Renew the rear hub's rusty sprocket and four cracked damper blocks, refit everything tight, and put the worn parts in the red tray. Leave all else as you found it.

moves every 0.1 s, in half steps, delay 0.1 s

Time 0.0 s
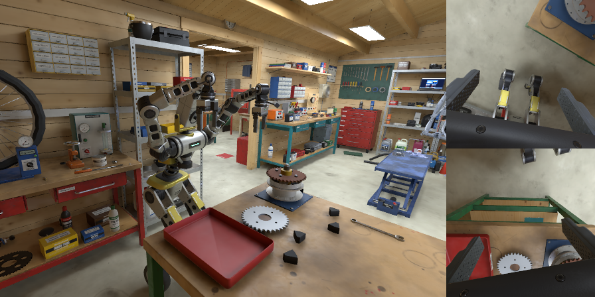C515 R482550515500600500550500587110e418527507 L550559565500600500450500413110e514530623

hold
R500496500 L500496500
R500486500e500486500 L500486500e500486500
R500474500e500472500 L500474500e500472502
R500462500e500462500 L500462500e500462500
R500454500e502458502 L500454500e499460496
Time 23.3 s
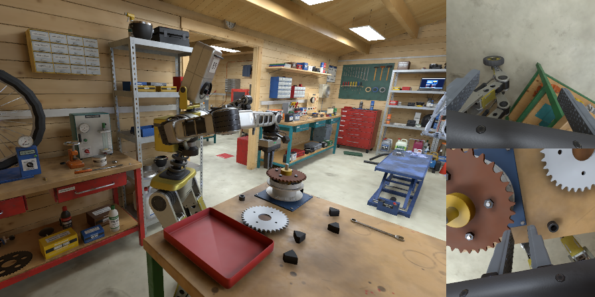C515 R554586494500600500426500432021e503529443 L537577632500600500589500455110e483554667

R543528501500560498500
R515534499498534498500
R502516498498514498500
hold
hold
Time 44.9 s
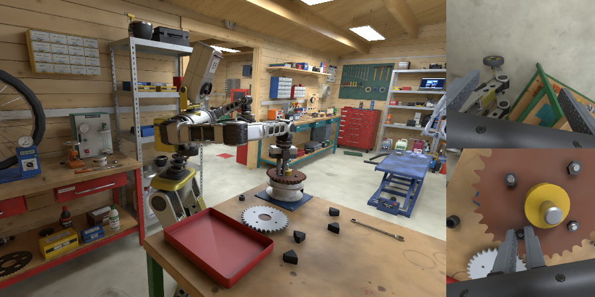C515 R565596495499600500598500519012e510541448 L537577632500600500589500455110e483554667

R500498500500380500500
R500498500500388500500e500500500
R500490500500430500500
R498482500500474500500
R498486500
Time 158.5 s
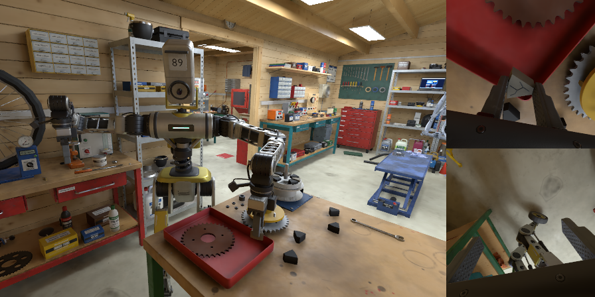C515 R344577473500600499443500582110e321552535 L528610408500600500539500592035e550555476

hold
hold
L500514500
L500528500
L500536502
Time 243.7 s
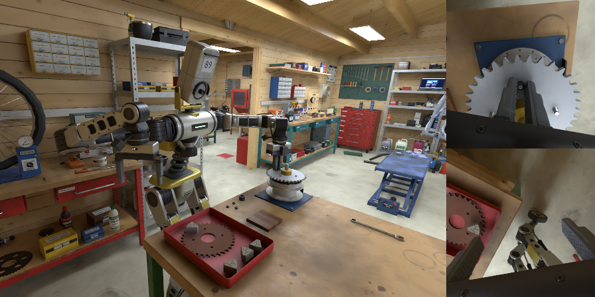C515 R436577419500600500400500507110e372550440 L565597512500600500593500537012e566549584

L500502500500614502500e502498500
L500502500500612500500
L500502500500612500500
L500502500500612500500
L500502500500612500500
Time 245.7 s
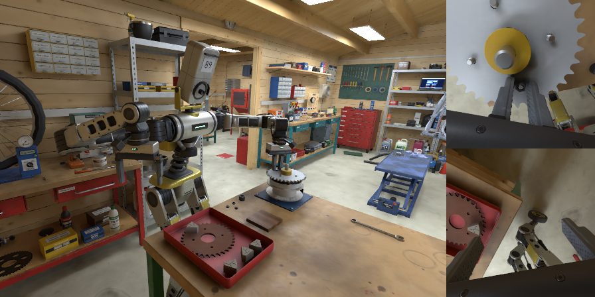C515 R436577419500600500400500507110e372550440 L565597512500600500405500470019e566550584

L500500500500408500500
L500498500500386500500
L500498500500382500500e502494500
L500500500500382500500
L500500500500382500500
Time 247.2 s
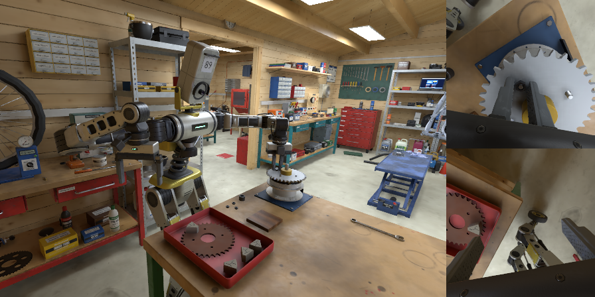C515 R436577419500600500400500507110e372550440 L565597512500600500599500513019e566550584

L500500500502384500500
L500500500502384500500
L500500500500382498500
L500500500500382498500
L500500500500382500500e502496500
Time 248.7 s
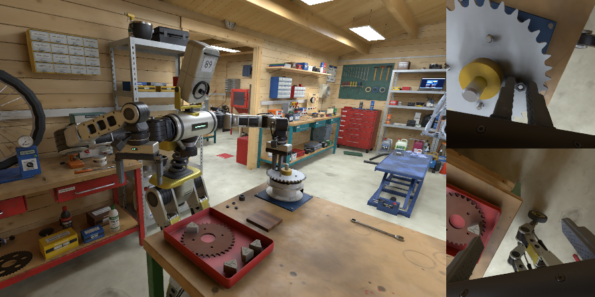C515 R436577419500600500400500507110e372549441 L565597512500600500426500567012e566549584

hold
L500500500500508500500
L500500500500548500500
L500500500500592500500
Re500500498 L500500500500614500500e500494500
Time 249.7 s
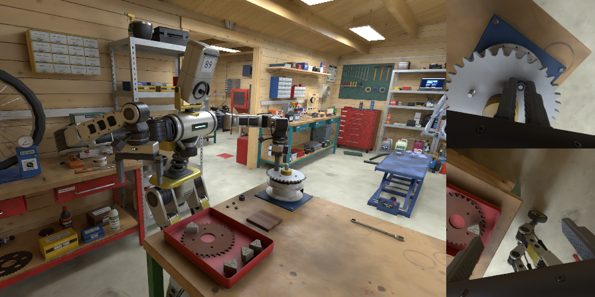C515 R436577419500600500400500507110e372549441 L565597512500600500548500588012e566549584

L500500500500616500500
L500500500500618500500
L500500500500618500500
L500500500500618500500
L500500500500618502500e502496500
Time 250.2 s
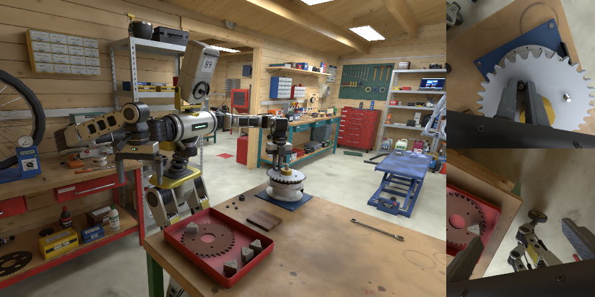C515 R436577419500600500400500507110e372549441 L565597512500600500600500498012e566550584

L500500500500618502500
L500500500500618500500
L500500500500618500500
L500500500500616500500
L500500500500616500500
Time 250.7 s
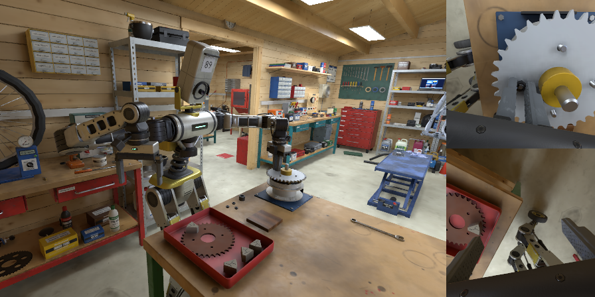C515 R436577419500600500400500507110e372550441 L565597512500600500544500410012e566550584

L500500500500618500500
L500500500500618500500
L500500500500618500500e502494500
L500500500500618500500
L500500500500618500500
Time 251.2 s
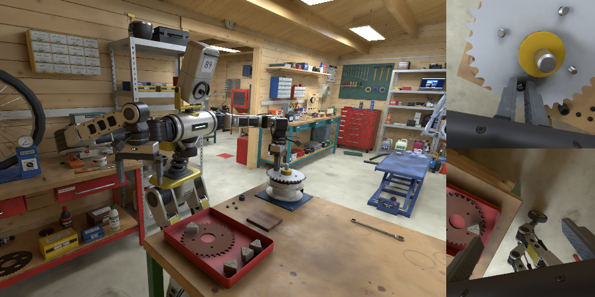C515 R436577419500600500400500507110e372550441 L565597512500600500441500419012e566550584

L500500500500610500500
L500500500500568500500
L500500500500524500510
L500500500500504500507
hold
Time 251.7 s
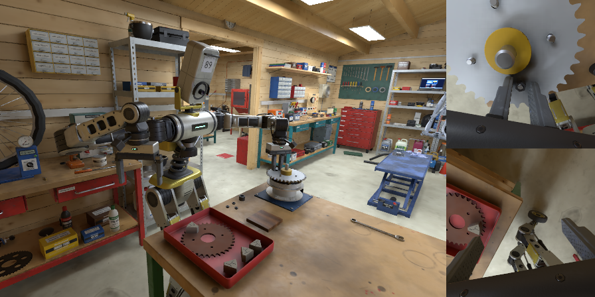C515 R436577419500600500400500507110e372550440 L565597512500600500405500470022e566550584

hold
L500500500502492500500
L500500500502452500500
L500500500500408500500
L500500500500386500500
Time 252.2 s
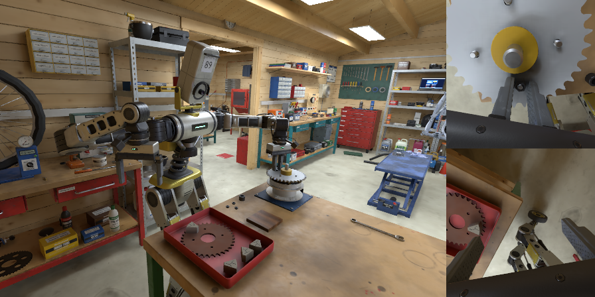C515 R436577419500600500400500507110e372550440 L565597512500600500414500448019e566550584

L500500500500382500500
L500500500500382500500e502494500
L500500500500384500500
L500500500500384500500
L500500500500382500500
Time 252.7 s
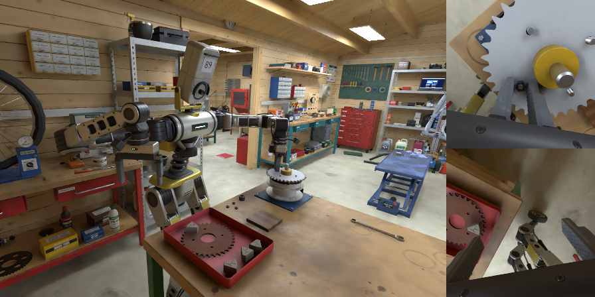C515 R436577419500600500400500507110e372550440 L565597512500600500495500400019e566549584

L500500500500382500500
L500500500500382500500
L500500500500382500500
L500500500500382500500e502496500
L500500500502382500500
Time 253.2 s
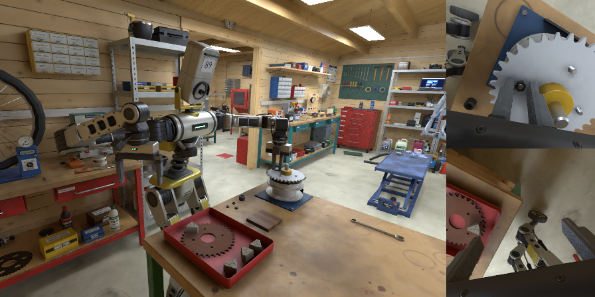C515 R436577419500600500400500507110e372550440 L565597512500600500591500459019e566550584

L500500500502382500500
L500500500500384498500
L500500500500384498500
L500500500500382500500
L500500500500382500500e502496500
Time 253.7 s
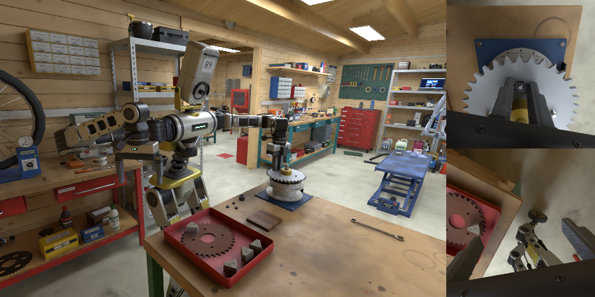C515 R436577419500600500400500507110e372550440 L565597512500600500578500562019e566550584

L500500500500382500500
L500500500500382500500
L500500500500382500500
L500500500500382500500
L500500500500384500500e502494500
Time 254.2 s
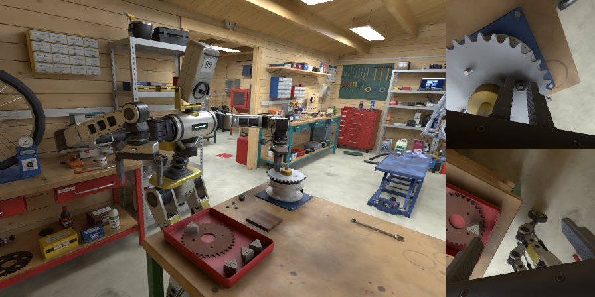C515 R436577419500600500400500507110e372550441 L565597512500600500481500598019e566549584

Re502504498 L500500500500392500500
L500500500500430500500
hold
hold
hold
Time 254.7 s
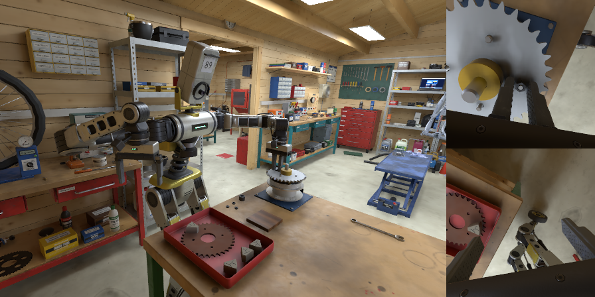C515 R436577419500600500400500507110e373550440 L565597512500600500426500568019e566549584

L500500500500500500481
hold
hold
hold
L500500500500508500500
L500500500500548500500
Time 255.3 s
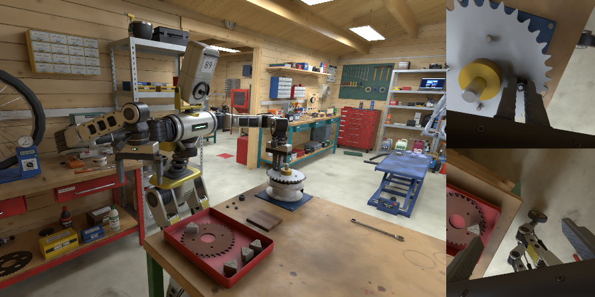C515 R436577419500600500400500507110e373550440 L565597512500600500426500568012e566549584

L500500500500592500500
L500500500500614500500
L500500500500618500500e498494498
L500500500500618500500
L500500500500616500500
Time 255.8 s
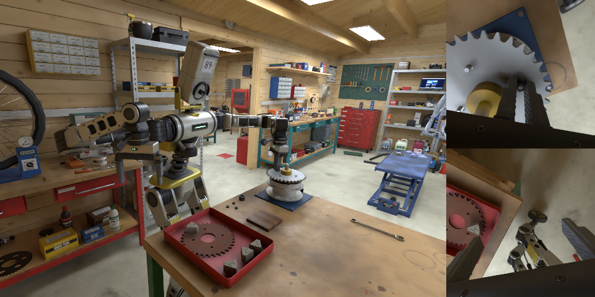C515 R436577419500600500400500507110e373550440 L565597512500600500496500600012e566549584

L500500500500616500500
L500500500500618500500
L500500500500618500500
L500500500500618500500
L500500500500618500500
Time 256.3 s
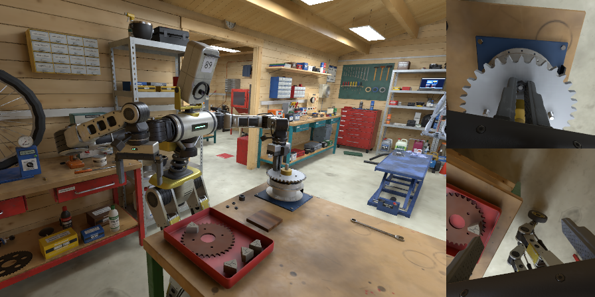C515 R436577419500600500400500507110e373550440 L565597512500600500586500550012e566550584

L500500500500618500500
L500500500500618502500e502496502
L500500500500618502500
L500500500500616500500
L500500500500616500500
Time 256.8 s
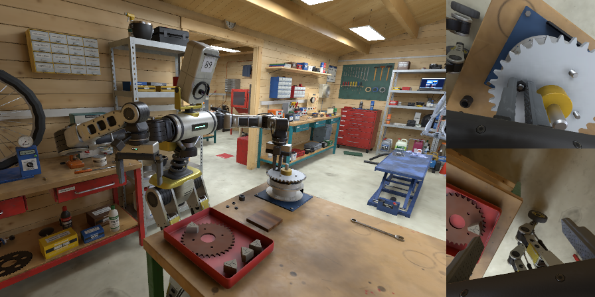C515 R436577419500600500400500507110e372550440 L565597512500600500584500446012e566549584

L500500500500618500500
L500500500500618502500
L500500500500618502500
L500500500500618500500
L500500500500618500500e502494500
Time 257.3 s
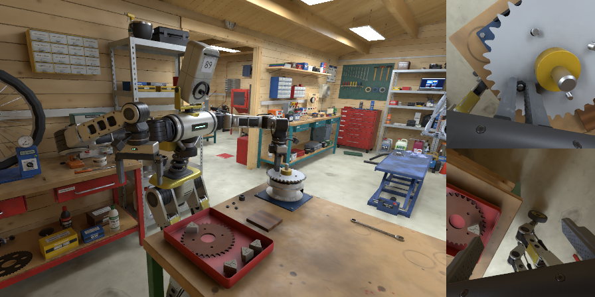C515 R436577419500600500400500507110e372550440 L565597512500600500491500400012e566550584

L500500500500618500500
L500500500500616500500
L500500500500608500500
L500500500500570500500
L500500500500526500510
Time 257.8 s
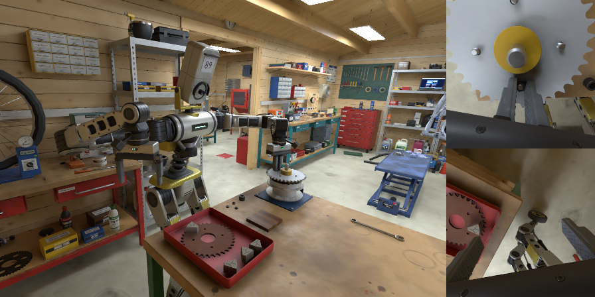C515 R436577419500600500400500507110e373550440 L565597512500600500409500459012e566550584

L500500500500504500507
hold
hold
L500500500500492500500
L500500500500454500500
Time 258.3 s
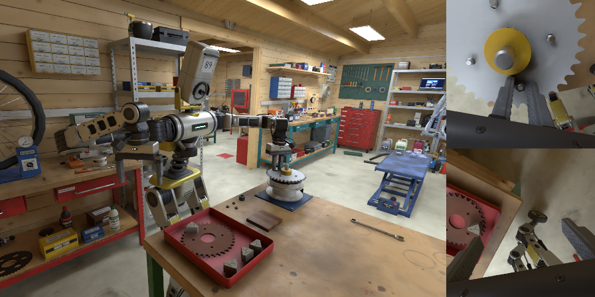C515 R436577419500600500400500507110e373550440 L565597512500600500405500470019e566550584

L500500500500412500500
L500500500500392500500
L500500500500388500500e502494500
L500500500500386500500
L500500500500386500500
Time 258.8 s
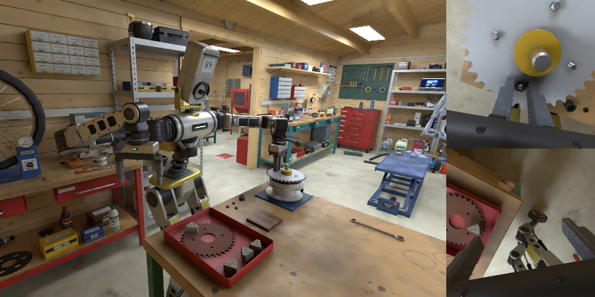C515 R436577419500600500400500507110e373550440 L565597512500600500441500419019e566550584

L500500500500386500500
L500500500500388500500
L500500500500388500500
L500500500500388500500
L500500500500388500500
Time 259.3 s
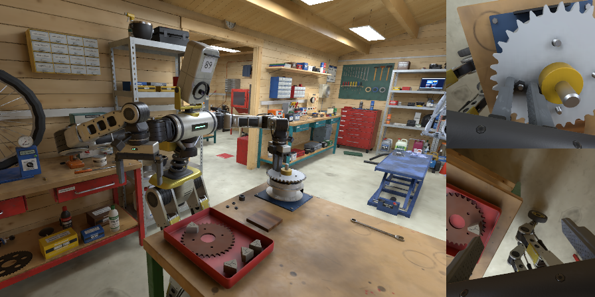C515 R436577419500600500400500507110e373550440 L565597512500600500551500414019e566550584

L500500500500386500500e502494500
L500500500500386500500
L500500500500388500500
L500500500500388500500
L500500500500388500500
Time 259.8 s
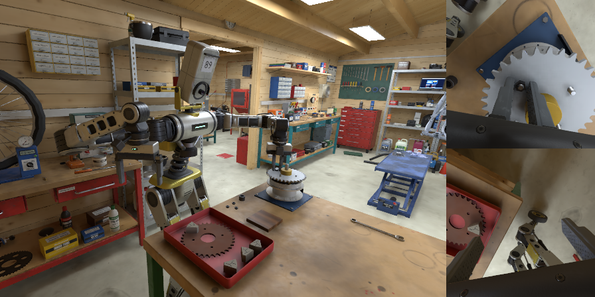C515 R436577419500600500400500507110e372550440 L565597512500600500600500501019e566549584

L500500500500386500500
L500500500502386500500
L500500500502388500500e502496498
L500500500500396500500
L500500500500434498500
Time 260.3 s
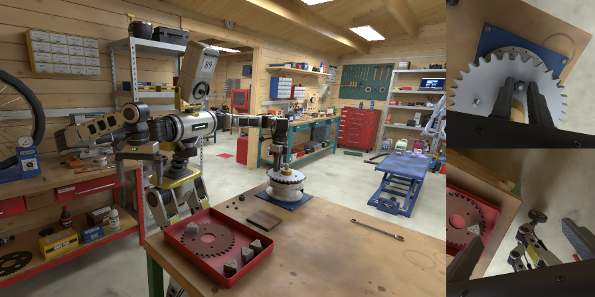C515 R436577419500600500400500507110e372550440 L565597512499600500549500587019e566550584

L500500500500476498481
L500500500500496500500
hold
hold
L500500500500508500500
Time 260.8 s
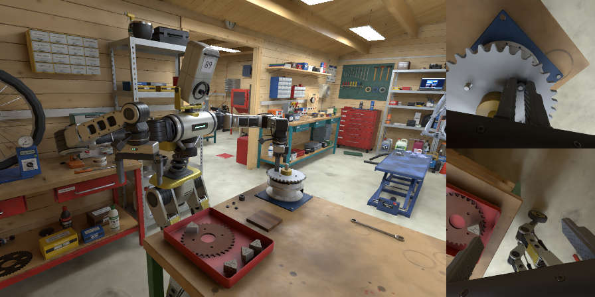C515 R436577419500600500400500507110e372550440 L565597512500600500522500598012e566549584

L500500500500548500500
L500500500500592500500
L500500500500612500500
L500500500500616500500
L500500500500618500500
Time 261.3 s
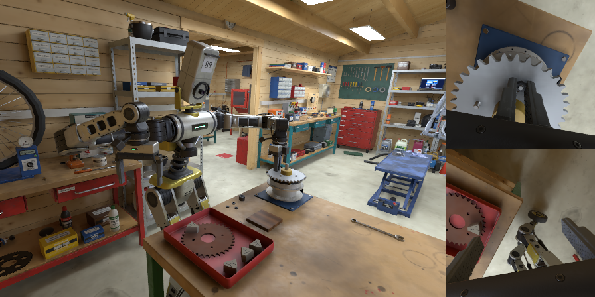C515 R436577419500600500400500507110e372550440 L565597512500600500570500571012e566550584

L500500500500618500500e502494500
L500500500500616500500
L500500500500616500500
L500500500500616500500
L500500500500616500500
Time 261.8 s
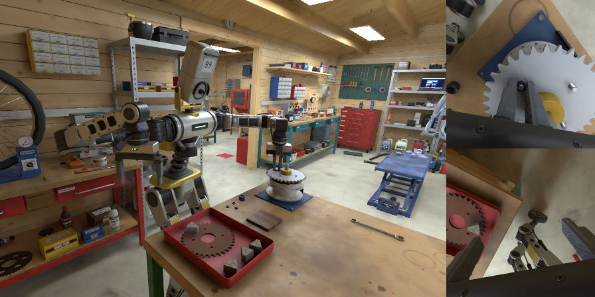C515 R436577419500600500400500507110e372550440 L565597512500600500596500471012e566549584

L500500500500618502500
L500500500500618502500
L500500500500616500500
L500500500500616500500
L500500500500618500500e500496498
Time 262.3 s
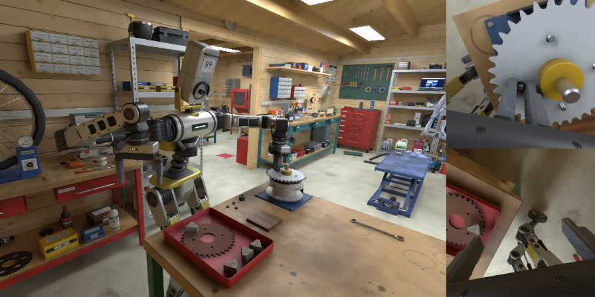C515 R436577419500600500400500507110e372550440 L565597512500600500519500402012e566550584

L500500500500618500500
L500500500500616500500
L500500500500608500500
L500500500500570500500
L498500498
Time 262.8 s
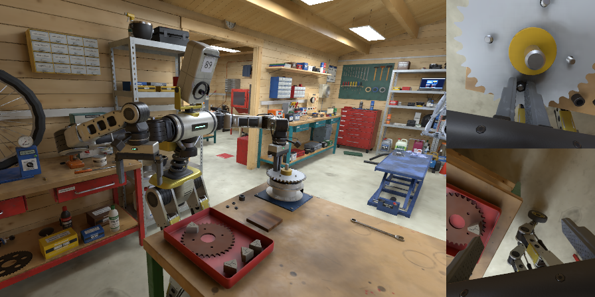C515 R436577419500600500400500507110e372550440 L565597512500600500424500435013e566550584

hold
hold
L498500498500502500510
L498500498500502500506
hold
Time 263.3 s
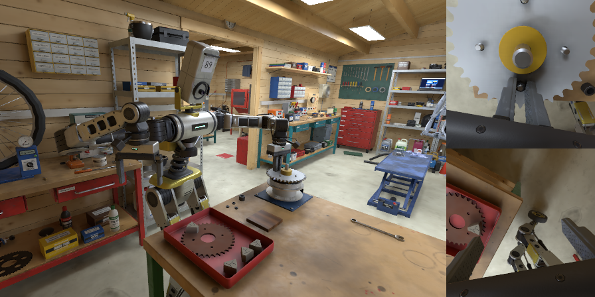C515 R436577419500600500400500507110e372550440 L565597512500600500417500444024e566550584

hold
L500486502500492500500
L500460500500478500500
L489452494500452500500
L471468483500418500500e500476484
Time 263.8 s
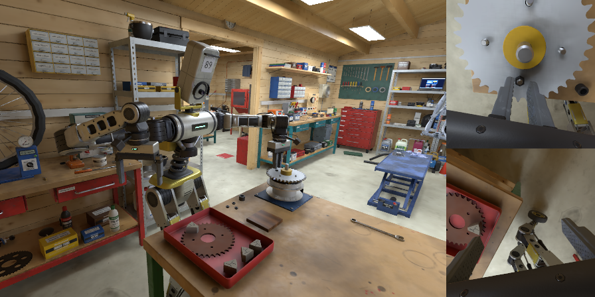C515 R436577419500600500400500507110e372550440 L565592512500600500424500435019e566549583

L454488476500396500500
L449500470500390500500
L446506468500390500500
L444508467500388500500
L444508467500388500503
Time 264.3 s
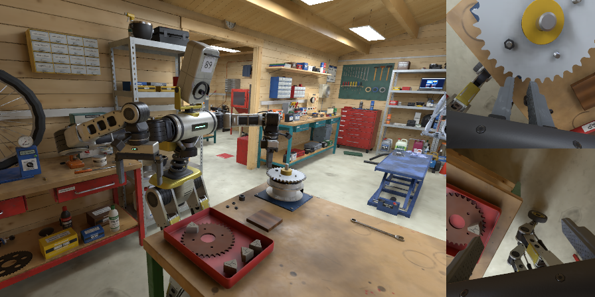C515 R436577419500600500400500507110e372550440 L552590505500600501509501400019e565545576

L445510470500388500500
L447512470498388500500
L447518470498388500500
L449526470500388500500e491500459
L453532473500388500500
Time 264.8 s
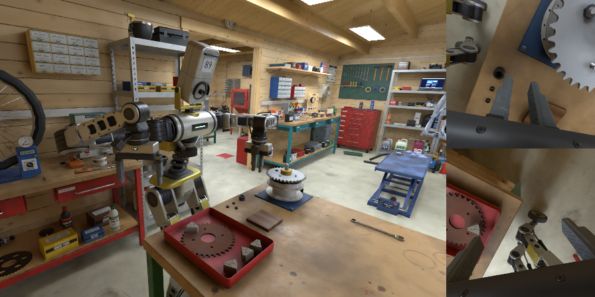C515 R436577419500600500400500507110e372550440 L537594496500600500590500457022e564546565

L455534474500388500500
L452536475500390500500
L453536473500388500500
L455534474500388500500
L455534474498388500500
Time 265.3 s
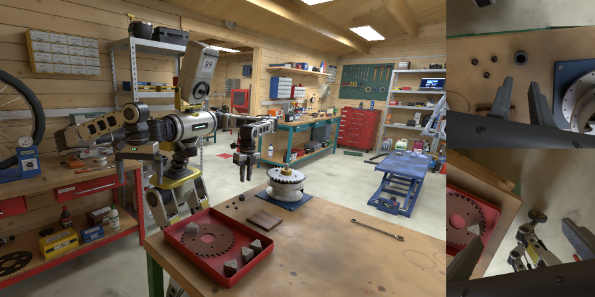C515 R436577419500600500400500507110e372550440 L525603489500600501583500556022e560548553

L453536473498388500500
L458536476500402500500
L469538483500424500500
L482532490500452500500
L491516496500478500500
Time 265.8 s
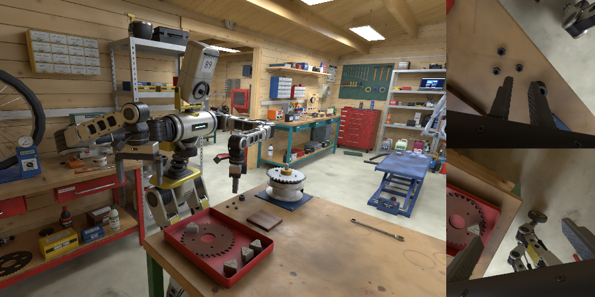C515 R436577419500600500400500507110e372550440 L514613484500600500513500599022e555554544

hold
hold
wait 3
L502498500
hold
hold
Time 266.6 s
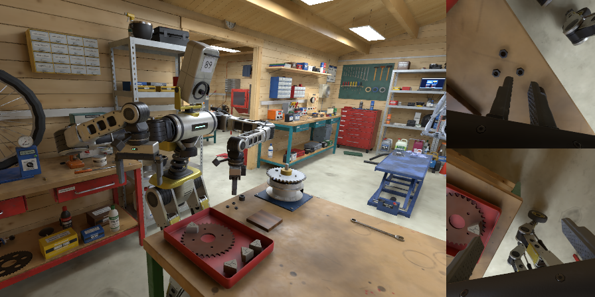C515 R436577419500600500400500507110e372550440 L514614483500600500507500600022e554555543

hold
L500532500500500500497
L498560500
L498564500
L500546500
L500526500
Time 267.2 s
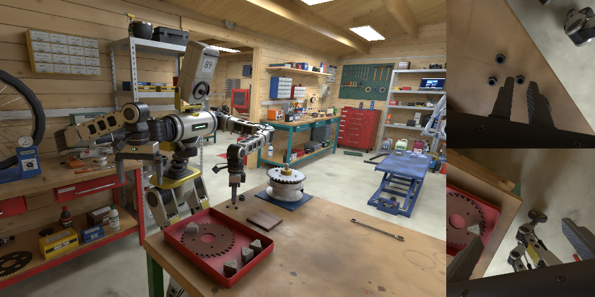C515 R436577419500600500400500507110e372550440 L513622483500600500507500600019e554560542

hold
hold
hold
L500498500500500500480
hold
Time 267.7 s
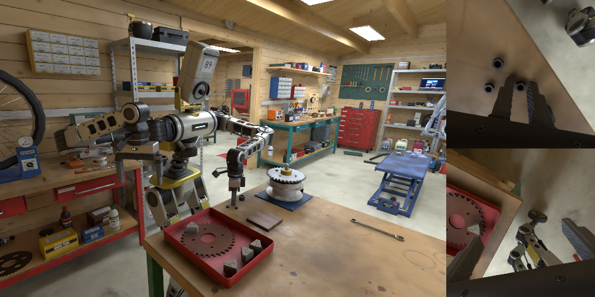C515 R436577419500600500400500507110e372550440 L513627483500600500507500600019e553562542

hold
hold
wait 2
L500482500500496500500
L500450500500492500500
L520422502500476500500
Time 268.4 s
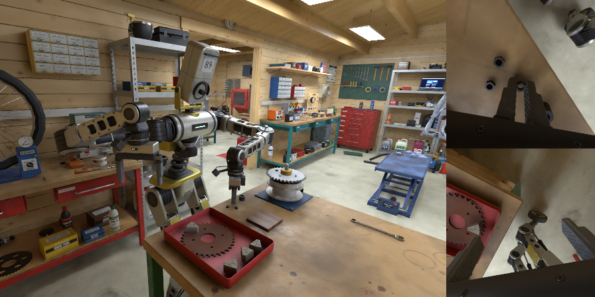C515 R436577419500600500400500507110e372550440 L513624483500600500505500600012e553561542

L555410510500456500500
L587410515500444500500
L604418519500442500500
L612426521500442500500e523456554
L617430519500442500500
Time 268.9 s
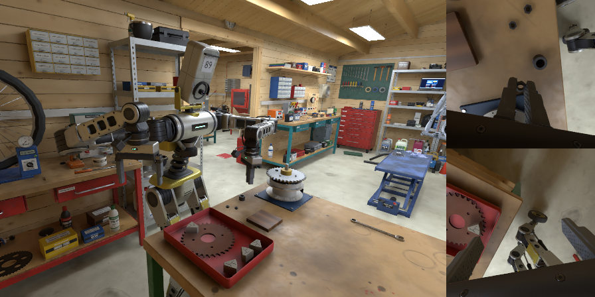C515 R436577419500600500400500507110e372550440 L530603486500600500468500595012e560550552

L622442521500442500500
L628462522500442500500
L632478523500442500500
L632486523500444498500
L616492521500452498500
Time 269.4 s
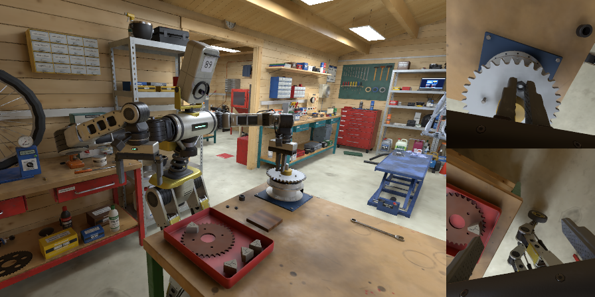C515 R436577419500600500400500507110e372550441 L567589492499600500420499560012e563543564

L585500515500464498500
L551504509500478498500
hold
L504500499
hold
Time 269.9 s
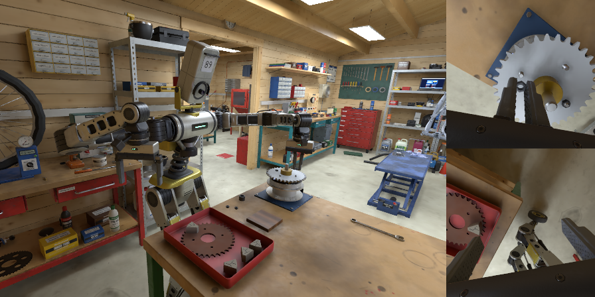C515 R436577419500600500400500507110e372550441 L583589495500600500408500539012e563543564

hold
L498520498
L497540495
L497542497
L498528500
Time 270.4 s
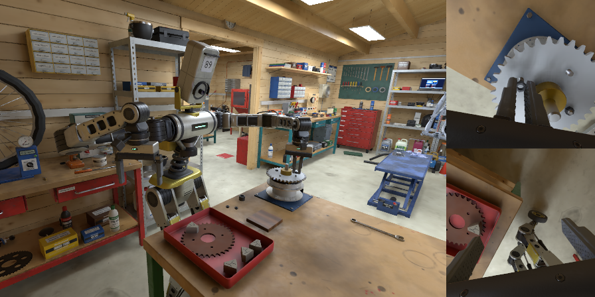C515 R436577419500600500400500507110e372550441 L583594494500600500408500540012e563544564

L500514500
L500504500500508500500
L500504500500548500500
L500504500500592500500
L502504500500614500500
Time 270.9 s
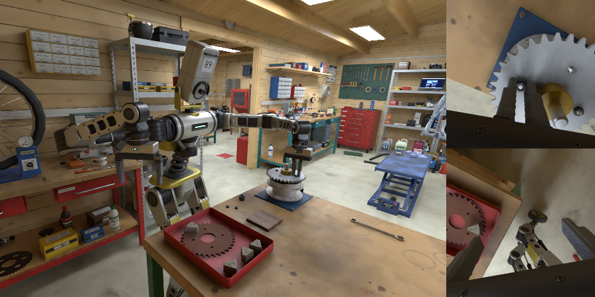C515 R436577419500600500400500507110e372550441 L583597494500600499420500560012e564546564

L502504500500620500500
L502504500500620500500
L502504500500620498500
L502504500500620498500
L502504500500620500500
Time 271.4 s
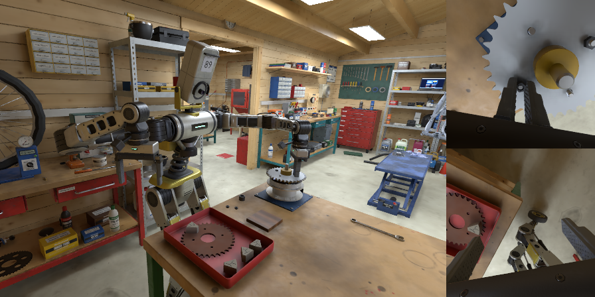C515 R436577419500600500400500507110e372550441 L583597494500600500517500599012e564546564

L502504500500620500500
L500504500500620500500
L500504500500620500500
L500504500500622500500
L500504500500622500500
